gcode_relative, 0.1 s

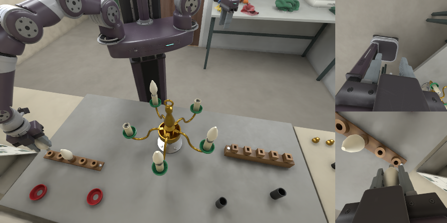R 383 -576 97, 0 1 -100, 25 -97 -1, 33. L 73 410 330, 0 0 -100, 100 -5 0, 42. Base. Camera 846 -160 670, -62 18 -76, 31 95 -3

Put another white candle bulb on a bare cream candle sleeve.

T1 G91 G1 X3.6 Y22.0 Z12.8 A0.2 B0.2 C8.5 S0.1
